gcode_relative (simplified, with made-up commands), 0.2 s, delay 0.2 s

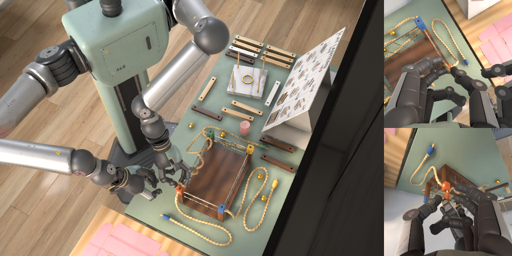R 487 -160 185, 16 55 -82, -96 26 -1, 23, tips 0 -21 145, 23 24 147, 0 19 147, -23 -21 97. L 512 -89 174, 47 -1 -88, -10 -99 -4, 3, tips 0 13 146, 23 -20 147, 0 -8 146, -23 22 98. Base. Camera 1058 -305 1442, -46 25 -85, 55 83 -6

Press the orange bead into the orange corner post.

T1 G91 G1 X0.0 Y0.0 Z0.0 A0.0 B0.0 C0.0 S22.9
T2 G91 G1 X0.4 Y0.8 Z0.0 A-0.1 B-0.2 C0.0 S0.0
T2 M100 (thumb) 0.0 -2.7 -1.6
T2 M100 (middle) 0.0 1.9 -1.8
